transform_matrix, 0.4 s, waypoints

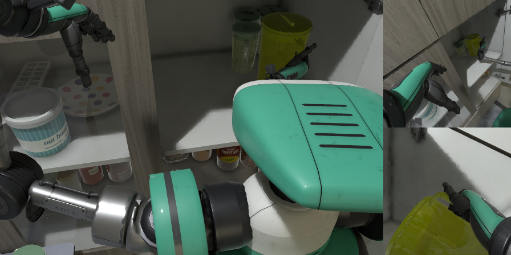R 620 -305 1341, 89 -33 31, -37 -92 9, 0, tips 64 96 79, 22 46 67, 5 47 63, -12 46 59, -29 45 56. L 240 304 1587, 13 -30 -95, -90 36 -23, 96, tips 15 12 123, 21 -106 124, 4 -106 125, -13 -107 122, -28 -104 102. Camera -316 228 1884, 74 -13 -66, -18 -98 -1
right matrix: -0.260 -0.370 0.892 0.620 0.194 -0.925 -0.327 -0.305 0.946 0.089 0.312 1.341; gripper: 0.000; thumb: 0.064 0.096 0.079; index: 0.022 0.046 0.067; middle: 0.005 0.047 0.063; ring: -0.012 0.046 0.059; little: -0.029 0.045 0.056
left matrix: -0.406 -0.905 0.128 0.240 -0.885 0.355 -0.300 0.304 0.226 -0.235 -0.945 1.587; gripper: 0.096; thumb: 0.015 0.012 0.123; index: 0.021 -0.106 0.124; middle: 0.004 -0.106 0.125; ring: -0.013 -0.107 0.122; little: -0.028 -0.104 0.102

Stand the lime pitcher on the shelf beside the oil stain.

right matrix: -0.266 -0.371 0.889 0.617 0.194 -0.925 -0.328 -0.297 0.944 0.085 0.318 1.343; thumb: 0.063 0.096 0.080; index: 0.022 0.047 0.066; middle: 0.005 0.048 0.061; ring: -0.012 0.047 0.058
left matrix: -0.406 -0.905 0.128 0.239 -0.885 0.355 -0.300 0.304 0.226 -0.235 -0.945 1.587
